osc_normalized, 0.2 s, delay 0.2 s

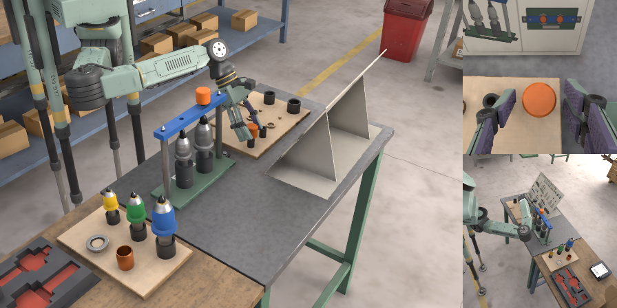R 697 228 872, 53 17 -83, 32 -95 1, 60. Base. Camera 1595 -533 1633, -64 49 -59, 60 80 2

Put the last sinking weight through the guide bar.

[0.000, 0.000, 0.000, 0.000, 0.000, 0.000, 0.88, 0.000, 0.000, 0.000]
